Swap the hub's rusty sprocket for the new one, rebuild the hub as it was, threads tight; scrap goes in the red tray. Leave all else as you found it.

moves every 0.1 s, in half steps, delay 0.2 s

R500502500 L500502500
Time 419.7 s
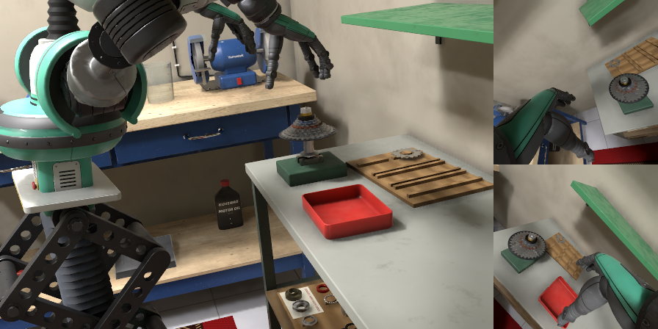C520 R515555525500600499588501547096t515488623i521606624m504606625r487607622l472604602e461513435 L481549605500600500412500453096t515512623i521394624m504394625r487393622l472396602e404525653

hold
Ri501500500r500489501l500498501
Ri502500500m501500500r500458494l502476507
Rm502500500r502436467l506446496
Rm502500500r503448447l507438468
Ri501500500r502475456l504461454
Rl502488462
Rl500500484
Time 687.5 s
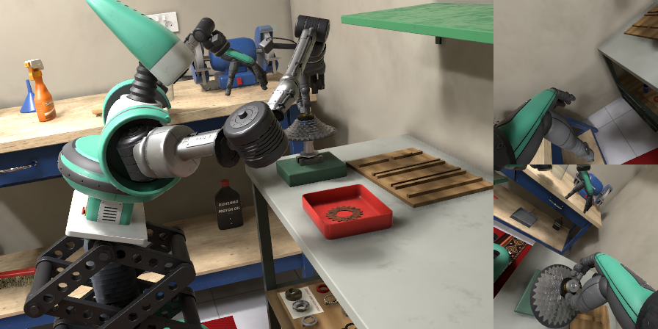C520 R524584578500600499494501600033t515522625i524571625m507571625r490540566l479539560e494573489 L486586673500600500403500476096t515512623i521394624m504394625r487393622l472396602e404587708

R471500525502500497500
R482500534e505488512
R501502538
R520504533t499504499
R534502518t496505499
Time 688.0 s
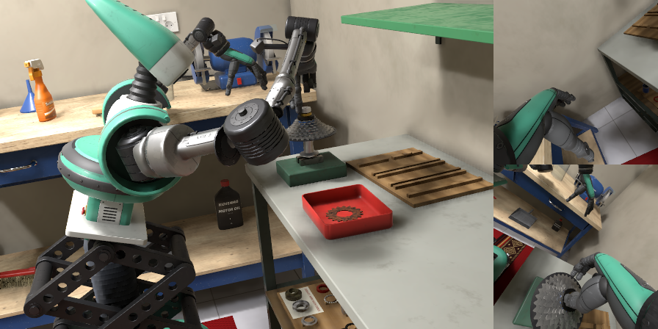C520 R519583584501600500494500600036t517520625i524571625m507571625r490540566l479539560e494572489 L485586673500600500403500476096t515512623i521394624m504394625r487393622l472396602e404587708

R542504499t492506499
R540504480t488502499
R527506462t487495500
R503506455t490490501
R480504460t495488502
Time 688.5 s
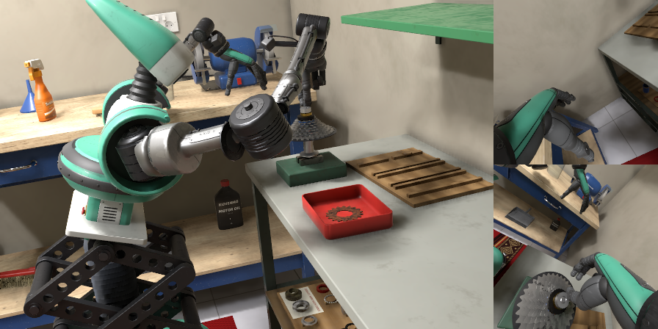C520 R526583586501600500495500600022t516533622i524571625m507571625r490540566l479539560e496571494 L485587674500600500403500476096t515512623i521394624m504394625r487393622l472396602e404587708

R466502480t499491502
R461502503t504496501e489494484
R469504521t506500501
R482502534t506503500
R502502536t504505500
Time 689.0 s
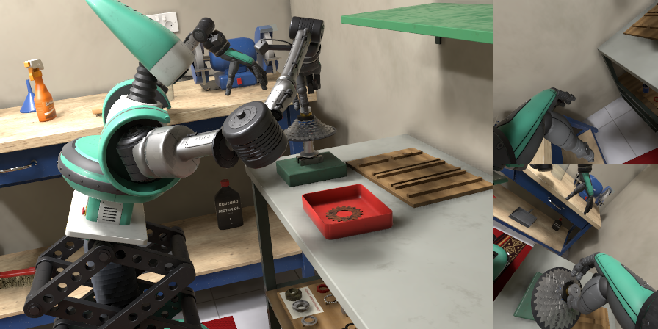C520 R521584580501600500495500600036t511519624i524571625m507571625r490540566l479539560e493572488 L486586673500600500403500476096t515512623i521394624m504394625r487393622l472396602e404587708

R520502533t502507499
R534502520t499508499
R543502502t494508499
R540504480
R527506462t488497500
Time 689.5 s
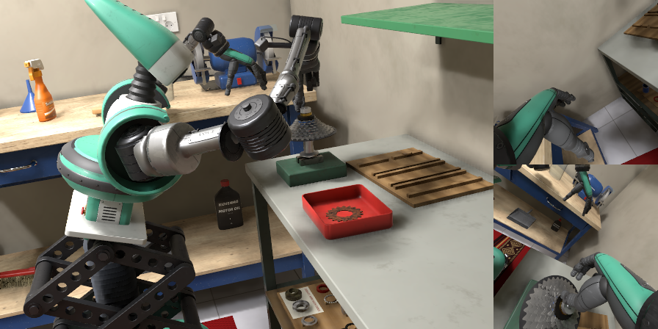C520 R523583587501600500495500600029t525526624i524571625m507571625r490540566l479539560e496571494 L485586673500600500403500476096t515512623i521394624m504394625r487393622l472396602e404586708

R504506454t490491501
R482506457t494486503
R474504469t499485503e482502468
Rt503489502e490498485
R495500497t504496501
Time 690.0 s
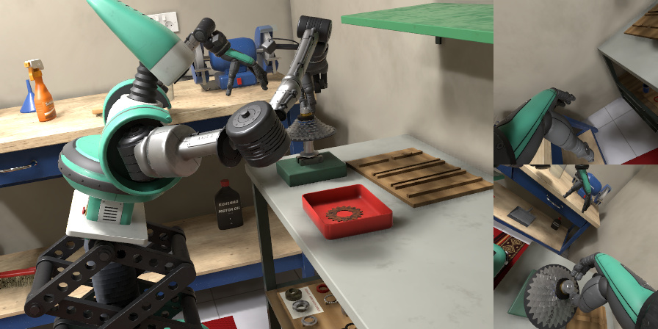C520 R525584579501600500494500600030t509526624i524571625m507571625r490540566l479539560e494573490 L486587673500600500403500476096t515512623i521394624m504394625r487393622l472396602e404586708

Rt504501500
Rt504503500
Rt502503500
R497502501t501502500
R484502511
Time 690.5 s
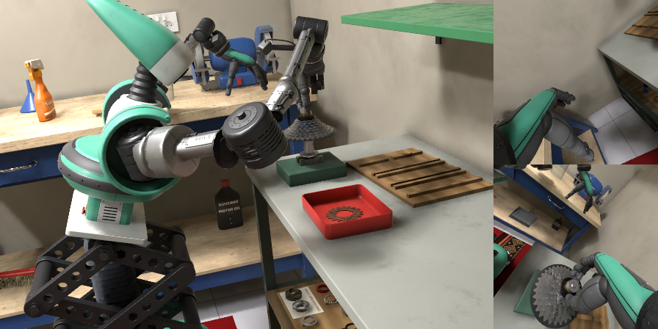C520 R523584578501600500494500600034t514521625i524571625m507571625r490540566l479539560e493573488 L486587673500600500403500476096t515512623i521394624m504394625r487393622l472396602e404586708

R473502521
R476502532497500501500
R489502538
R511502537500500500500e513488529
R528504528t499506499e511490525
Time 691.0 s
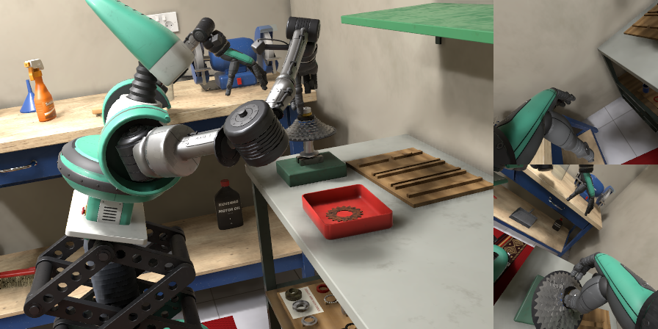C520 R519584583501600499495501600037t515519625i524571625m507571625r490540566l479539560e494572489 L486586673500600500403500476096t515512623i521394624m504394625r487393622l472396602e404586708

R539504509t495507498
R543504490t490506498
R533504471t487500500
R516506458t489493501
R492504455t493489502
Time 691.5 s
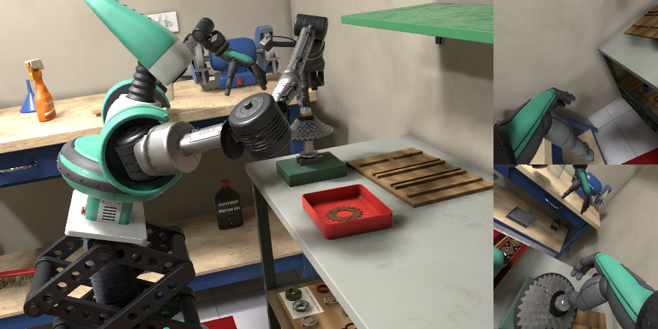C520 R526583587501600500495500600023t519532622i524571625m507571625r490540566l479539560e496570494 L485587674500600500403500476096t515512623i521394624m504394625r487393622l472396602e404586708

R477504461t498486503
R479502473t502489502
R490500485t504496501
R500502493t505501500
Rt504503500
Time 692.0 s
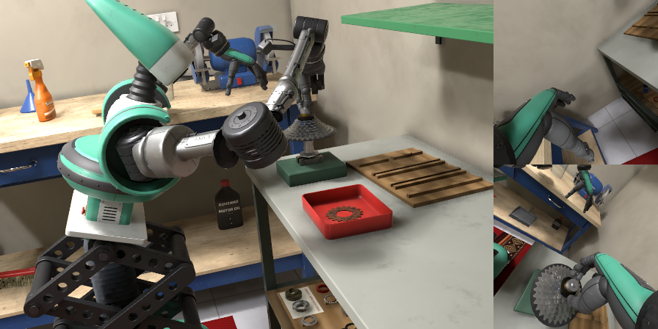C520 R523584578501600500495500600035t510520624i524571625m507571625r490540566l479539560e493573488 L485586673500600500403500476096t515512623i521394624m504394625r487393622l472396602e404586708

hold
Rt501503500i500498500m500497500
Rt501505500i500495500m500495500
Rt501505500m500495500
Rt500505500i500495500m500494500
Rt500504500i500495500m500494500
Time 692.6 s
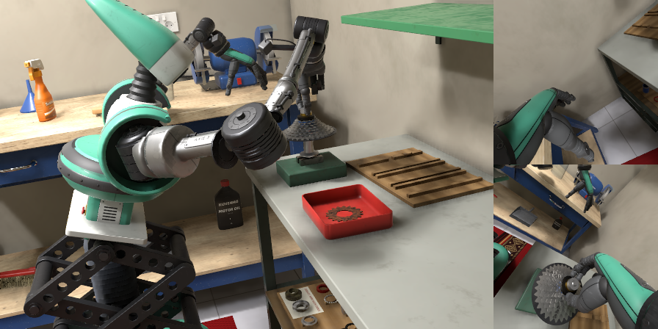C520 R524584577501600500494500600029t515524624i524569625m507569625r490540566l479539560e493573487 L486586673500600500403500476096t515512623i521394624m504394625r487393622l472396602e404586708

Rt500504500i500495500m500499500
Rt500504500i500501500
Rt501506499i499496499m499495498
Rt502518494i498490497m499488495r500500498l500500498
Rt502523491i498485495m499484494r500500497
